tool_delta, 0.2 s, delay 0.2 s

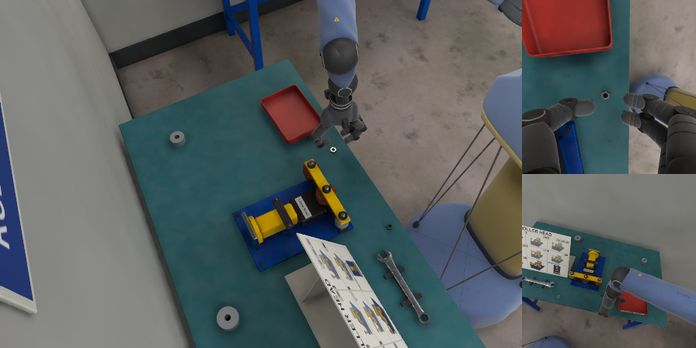R 140 1130 775, 0 100 -1, 95 0 30, 40, tips 0 -32 159, 15 30 160, -15 30 160. Base. Camera 1182, -7 86 51, 100 8 0

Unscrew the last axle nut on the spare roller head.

R492487441500501506485t500508500i500492500m500492500 B500500500
